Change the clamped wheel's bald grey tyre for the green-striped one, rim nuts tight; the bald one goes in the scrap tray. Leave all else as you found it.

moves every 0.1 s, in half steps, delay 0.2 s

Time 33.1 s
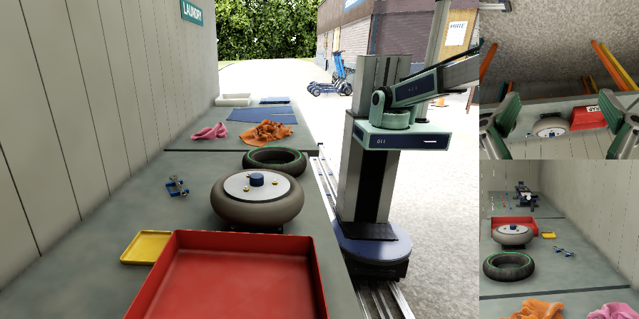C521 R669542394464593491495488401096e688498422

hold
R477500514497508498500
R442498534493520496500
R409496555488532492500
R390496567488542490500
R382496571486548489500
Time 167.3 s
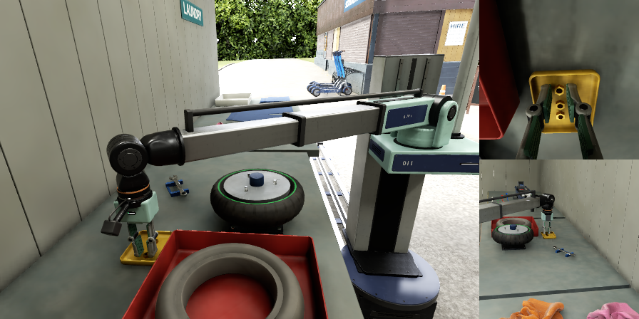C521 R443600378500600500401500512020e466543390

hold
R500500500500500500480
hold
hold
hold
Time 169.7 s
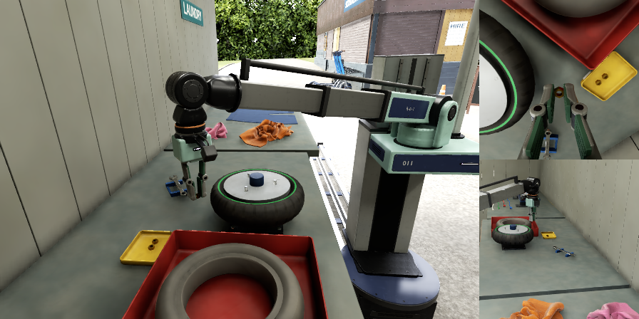C521 R473571391500600500415500448012e497518404

R626480556501448498500
R624480555501452498500
R623480556498454499500
R615486554498458499500
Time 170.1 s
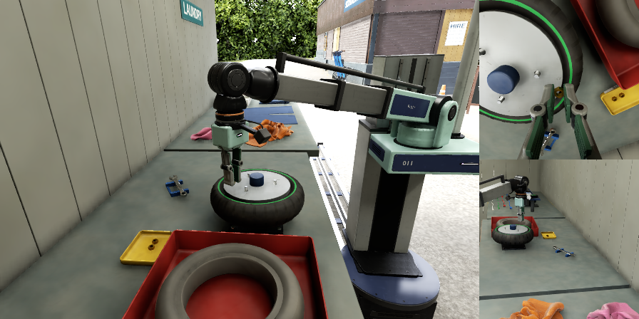C521 R494567401500600500435500424012e518515414

R604498549500464500500
R572518532
R541536517501488498500
R515534507
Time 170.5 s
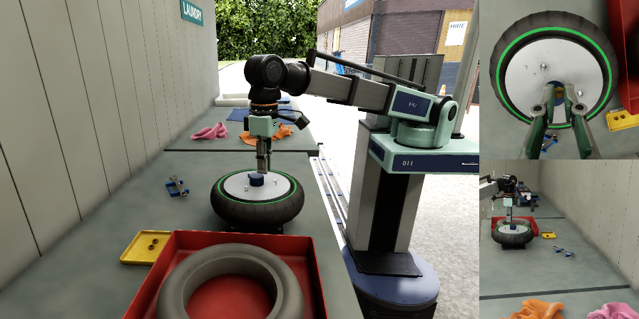C521 R516565411500600499459499409012e537514423

hold
R502508501
hold
hold
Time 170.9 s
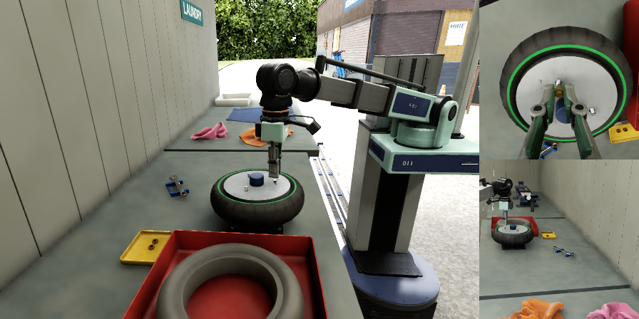C521 R521569413500600500464500407012e542518425

hold
R500506500
R501512498500504500500
R501514498500516500500
R501510498500528500500
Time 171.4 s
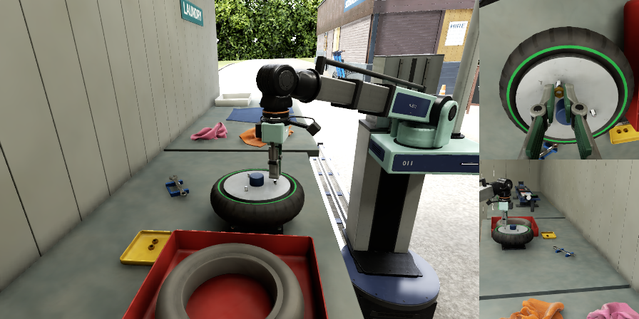C521 R521570413500600500464500407012e542518425

R500506500500538500500
R500506500500544500500
R500506500500546500500
R500506500500546500500
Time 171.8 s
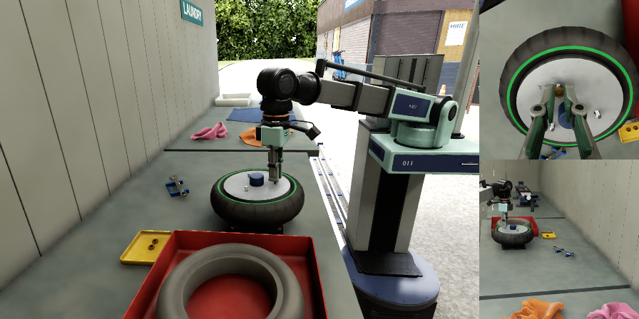C521 R521572413500600500452500412012e542520425

R500506500500546500500
R500506500500544500500
R500506500500532500500
hold
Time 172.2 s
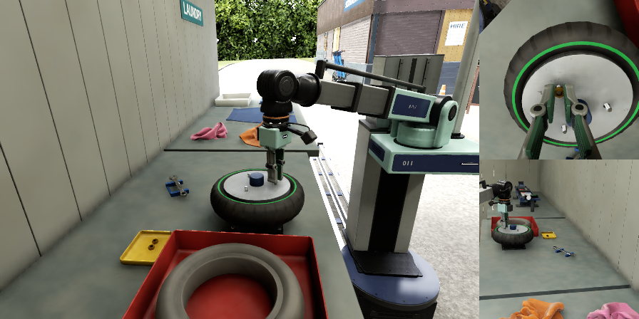C521 R521573413500600500431500427012e542521425

R500504500
R500504500
R500504500
hold
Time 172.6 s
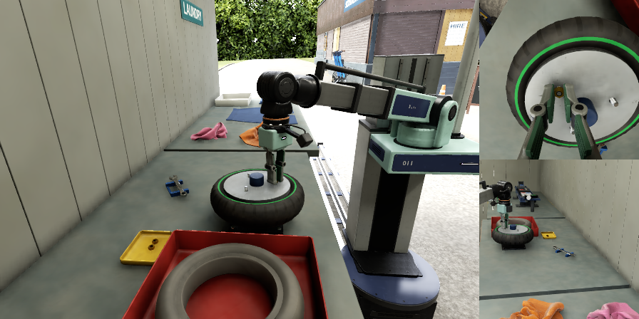C521 R521574413500600500422500438012e542522425

hold
R500502500500546500500
R500502500500592500500
R500502500500628500500
R500502500500642500500
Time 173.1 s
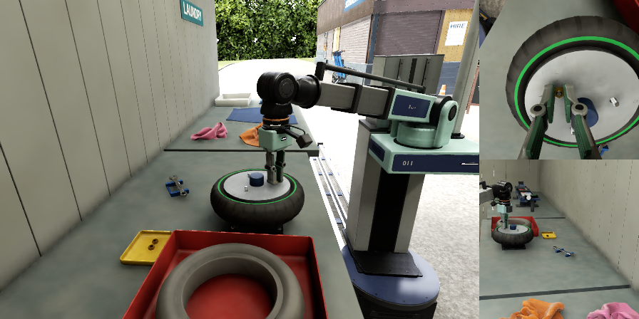C521 R521574413500600500419500442012e542522425

R500502500500646500500
R500502500500648500500
R500502500500648500500
R500502500500648500500
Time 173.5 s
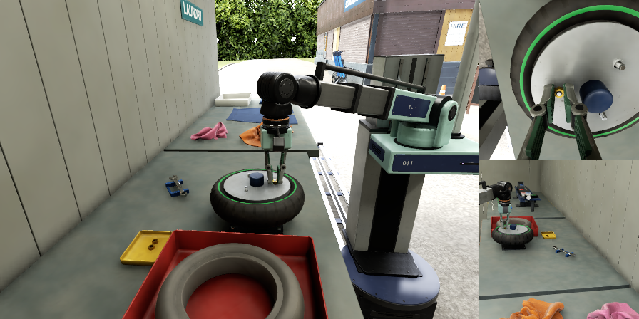C521 R521574413500600500401500513012e542522425

R501502498500648500500
R503502499500648500500
R503502499500648500500
R503502499500648500500
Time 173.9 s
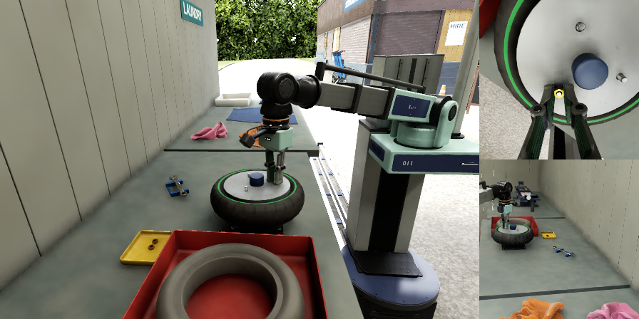C521 R521574413500600500435500576012e542522425

R501502498498648499500
R501502498498648499500
R501500498498648499500
R501500498498648499500
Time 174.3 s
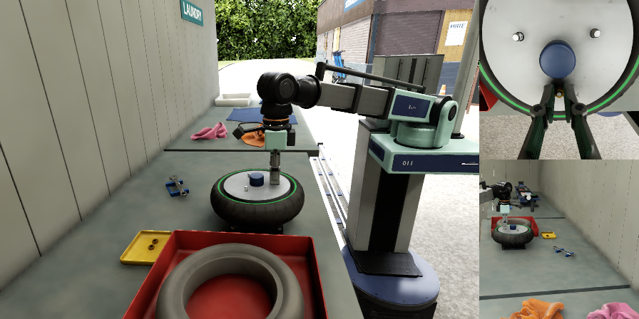C521 R521574413499600500523500597012e542522425

R501500498500648500500
R501500498500648500500
R502500497500648500500
R501500498498648499500
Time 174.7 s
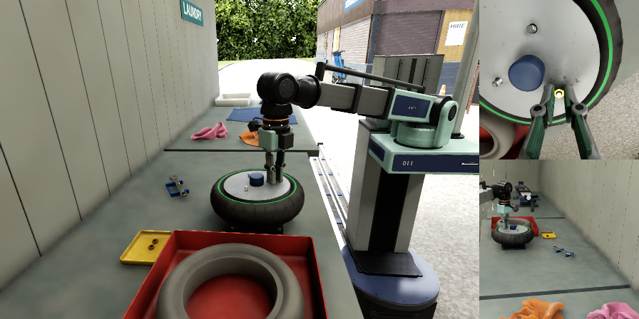C521 R521574413500600500582500557012e542522425

R501500498498648499500
R499500497500640500500
R499500497500602500500
hold
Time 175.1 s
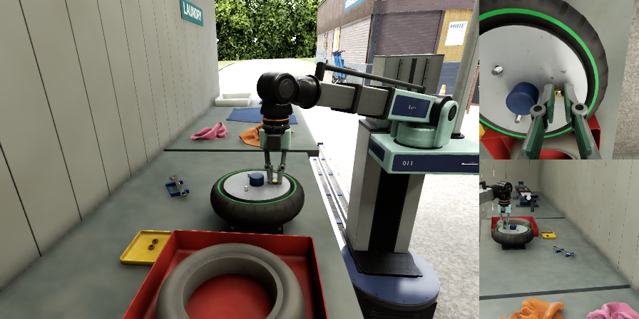C521 R521574413500600500595500467012e542522425

hold
R499500497
hold
hold
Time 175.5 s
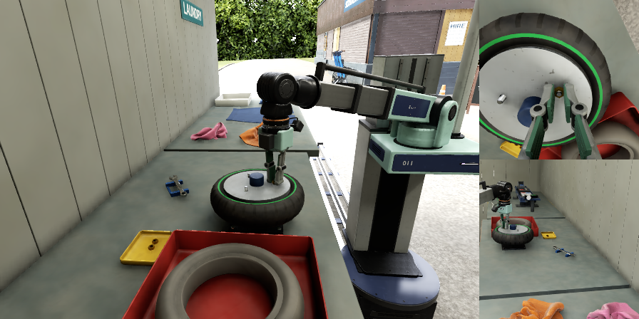C521 R521574413500600500571500430012e542522425

R499500497500496500510
R499500497500486500507
R499500497500450500500
R500500500500410500500
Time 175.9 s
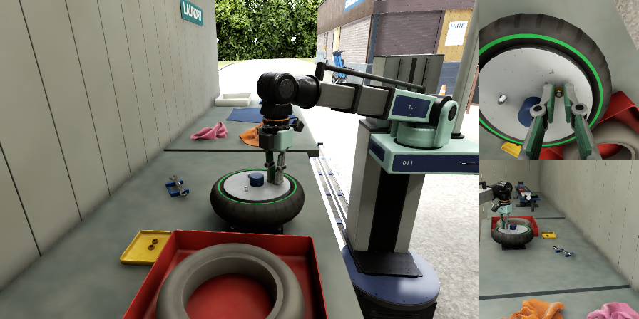C521 R521574413500600500571500430012e542522425

R500500500500380500500
R500500500500368500500
R500500500500364500500
R500500500500364500500
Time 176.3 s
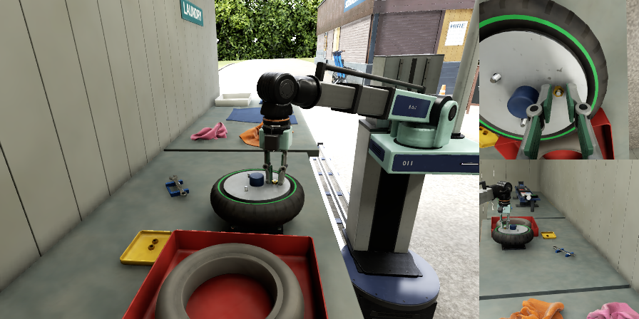C521 R521574413500600500596500472019e542522425

R500500500498362499500
R500500500498362499500
R499500502500362500500
R500500500500362500500
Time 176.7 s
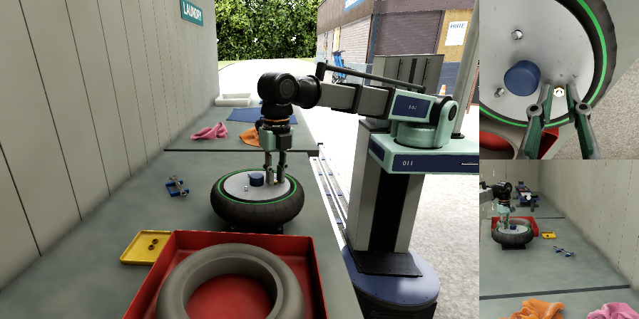C521 R521574413500600500588500547019e542522425

R500500500500362500500
R500500500500362500500
R500500500500362500500
R500500500500362500500
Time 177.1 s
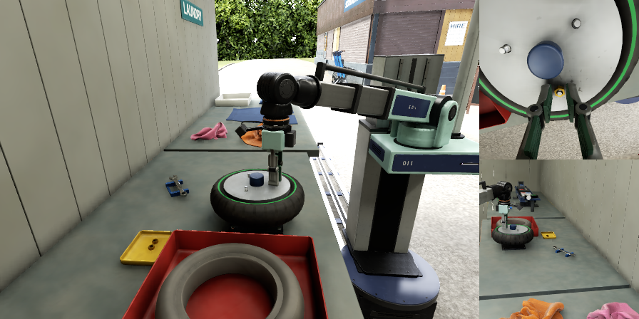C521 R521574413500600500539500592019e542522425

R500500500500362500500
R500500500500362500500
R500500500500362500500
R500500500500362500500
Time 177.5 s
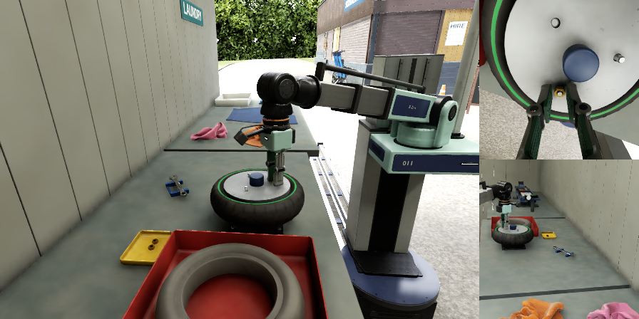C521 R521574413500600500454500589019e542522425

R500500500500364500500
R500500500500364500500
R500500500500362500500
R500500500500362500500
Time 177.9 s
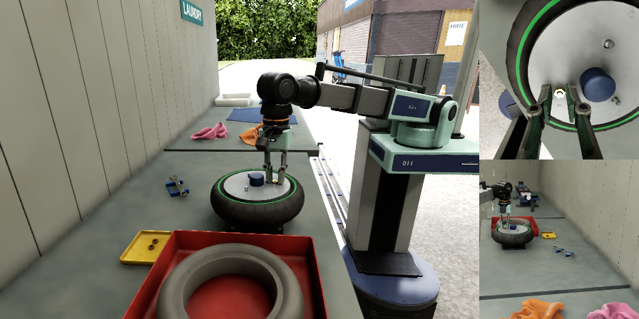C521 R521574413500600500405500531019e542522425

R500500500500362500500
R500500500500362500500
R500500500500362500500
R500500500500366500500
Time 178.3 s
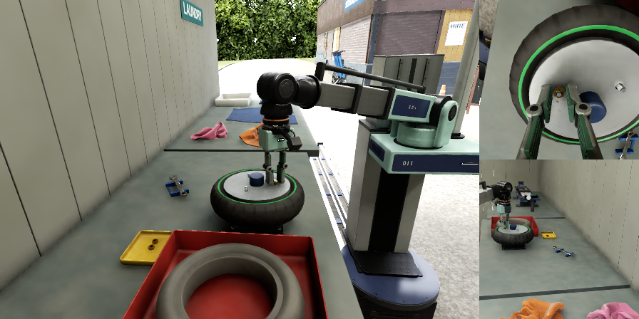C521 R521574413500600500410500456019e542522425

R500504500500390500500
R499506502500420500481
hold
R499504502500492500500
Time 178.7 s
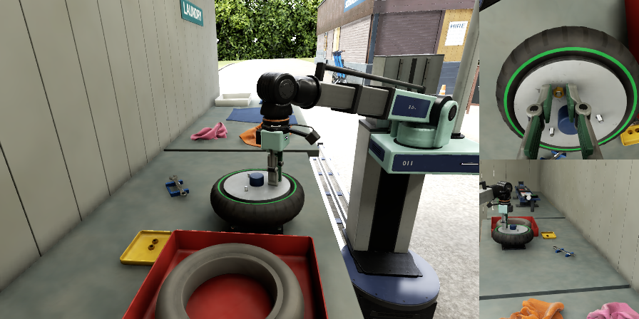C521 R521574413500600500460500408019e542522425

R500502500500544500500
R500502500500590500500
R500502500500622500500
R500502500500636500500
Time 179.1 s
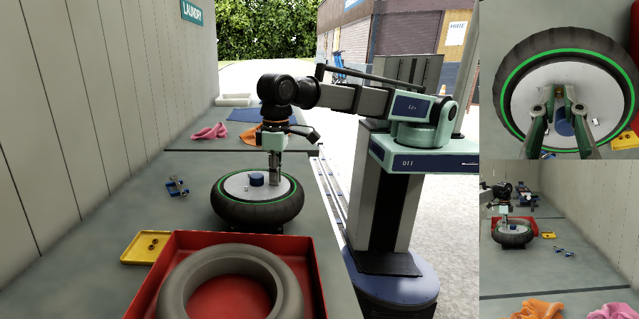C521 R521575413500600500460500408012e542523425

R500502500500640500500
R500502500500640500500
R500502500500642500500
R500502500500642500500
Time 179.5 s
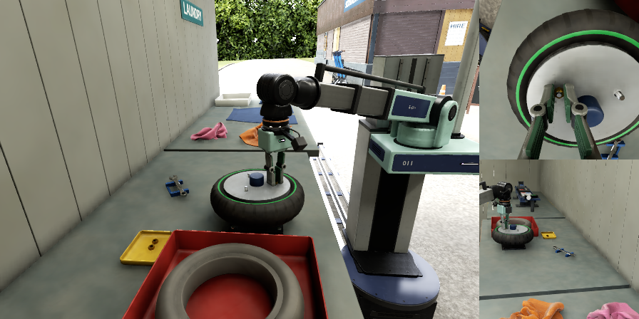C521 R521575413500600500412500452012e542523425

R500502500500642500500
R500502500500642500500
R500502500500642500500
R500502500500642500500
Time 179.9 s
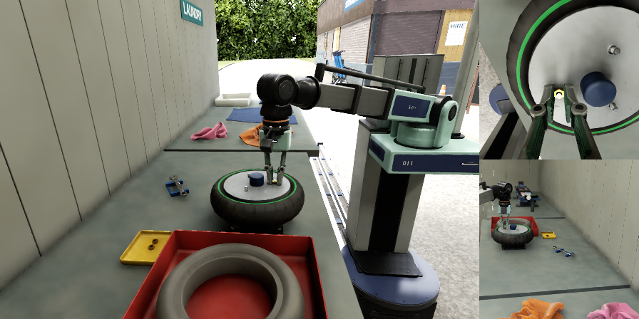C521 R521575413500600500408500539012e542523425

R500500500500642500500
R500500500500642500500
R500500500500642500500
R500500500500642500500
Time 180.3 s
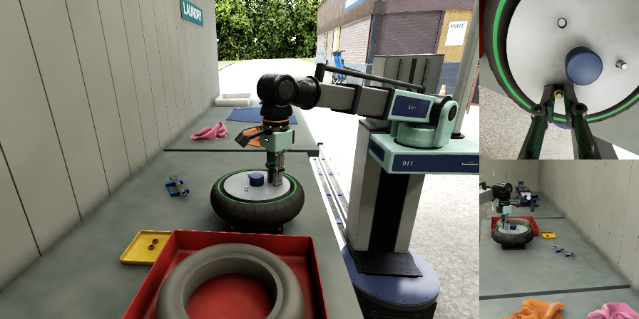C521 R521575413500600500464500593012e542523426

R500500500500642500500
R500500500500642500500
R500500500500640500500
R500500500500640500500
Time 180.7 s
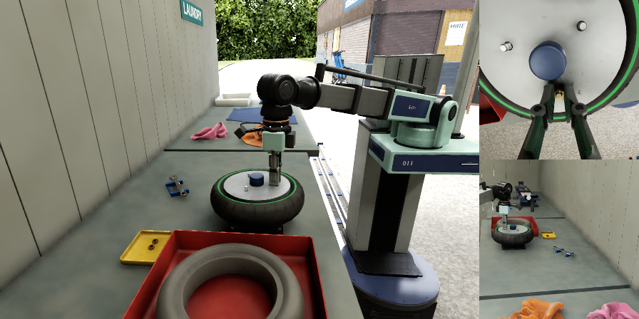C521 R521575413500600500542500591012e542523426

R500500500500642500500
R500500500500642500500
R500500500500642500500
R500500500500642500500
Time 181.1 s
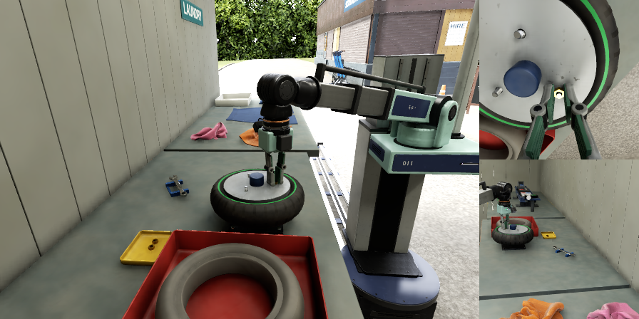C521 R521575413500600500594500534012e542523425

R500500500500642500500
R500500500500634500500
R500500500500598500500
hold
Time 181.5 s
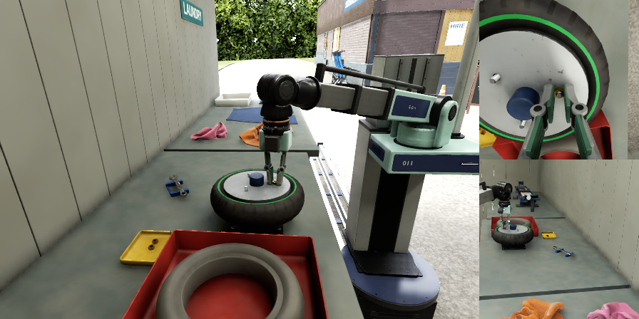C521 R521575413500600500590500456012e542523425

hold
hold
R500500500500502500500
hold
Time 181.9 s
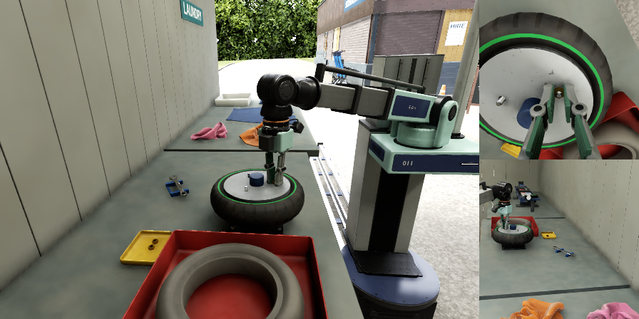C521 R521575413500600500571500430012e542523425

hold
R500500500500496500510
R500500500500486500507
R500500500500446500500
R500500500500404500500
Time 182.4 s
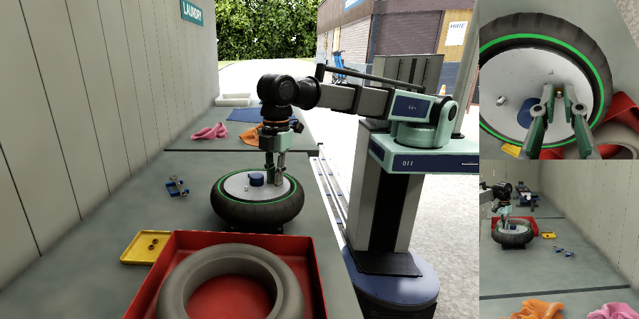C521 R521575413500600500571500429012e542523425

R500500500500372500500
R500500500500358500500
R500500500500354500500
R500500500500352500500
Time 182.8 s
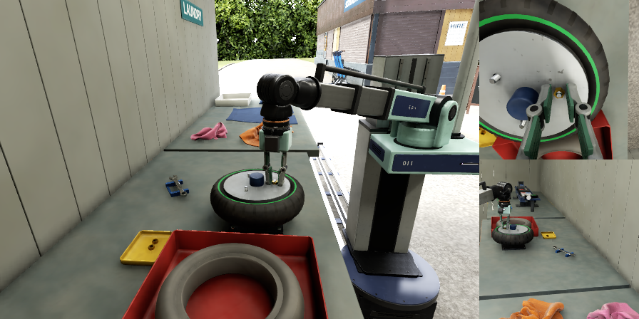C521 R521575413500600500597500474019e542523425

R500500500500352500500
R500500500500352500500
R500500500500352500500
R500500500500352500500
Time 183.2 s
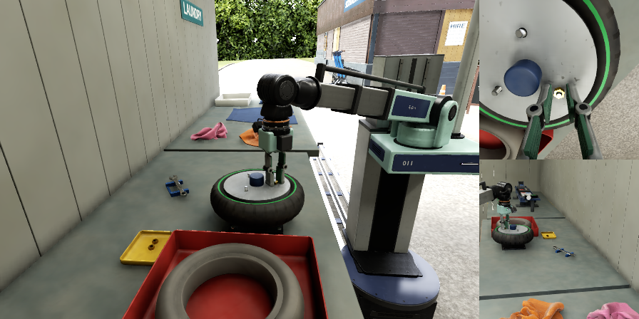C521 R521575413500600500584500554019e542523425

R500500500500352500500
R500500500500352500500
R500500500500352500500
R500500500500352500500
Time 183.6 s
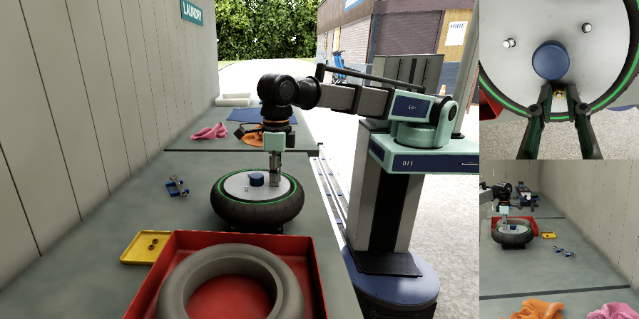C521 R521575413500600500516500599019e542523426

R500500500500352500500
R500500500500352500500
R500500500502352501500
R500500500502352501500
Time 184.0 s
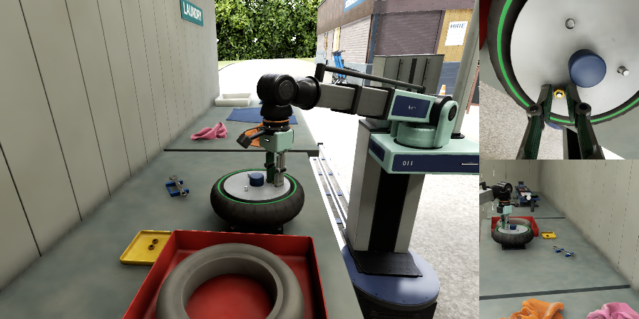C521 R521575413500600499437500578019e542523426

R500500500500352500500
R500500500500350500500
R500500500500350500500
R500500500500352500500
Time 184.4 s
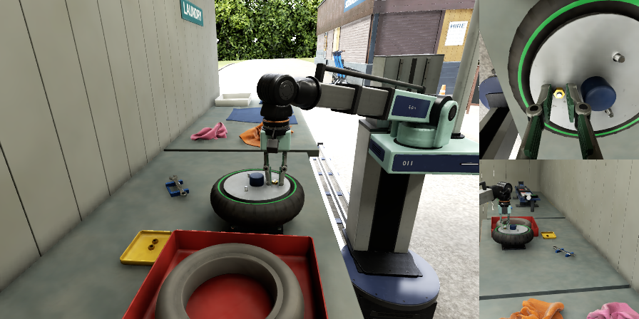C521 R521575413500600500401500516019e542523425

R500500500500352500500
R500500500500356500500
R500500500500378500500
R500500500500408500481
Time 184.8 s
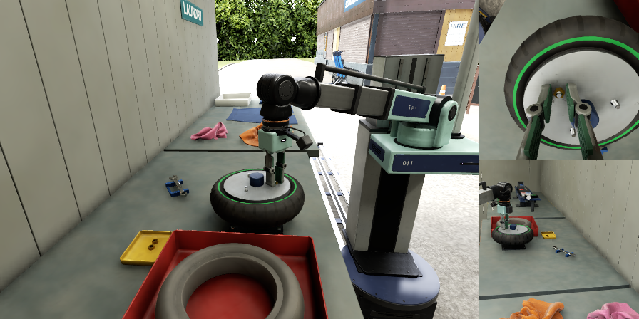C521 R521575413500600500429500430019e542523425

hold
R500500500500488500500
R500500500500542500500
R500500500500588500500
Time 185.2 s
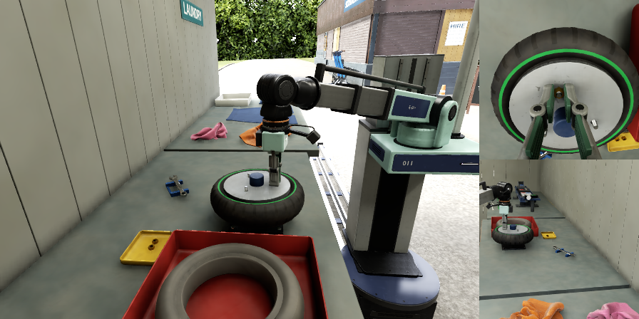C521 R521575413500600500470500404013e542523425

R500500500500622500500
R500500500500636500500
R500500500500640500500
R500500500500640500500
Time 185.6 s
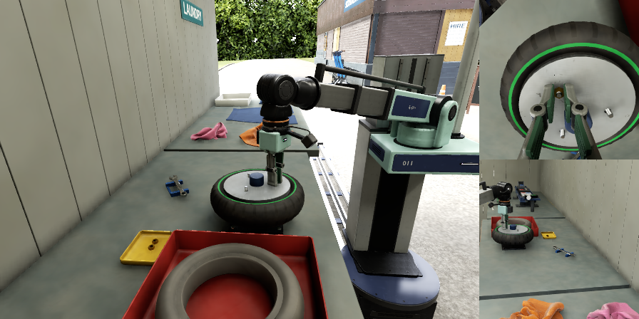C521 R521575413500600500430500429012e542523425

R500500500500640500500
R500500500500642500500
R500500500500642500500
R500500500500642500500
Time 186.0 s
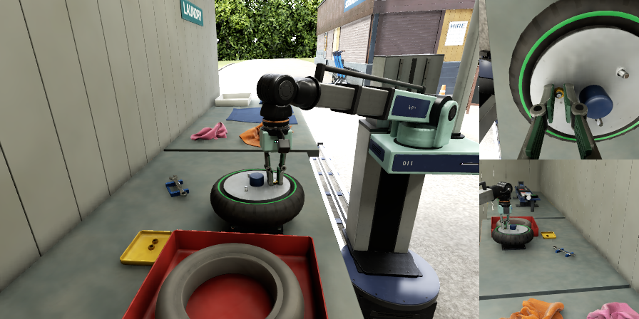C521 R521575413500600500400500500012e542523425

R500500500500642500500
R500500500500642500500
R500500500500642500500
R500500500500642500500
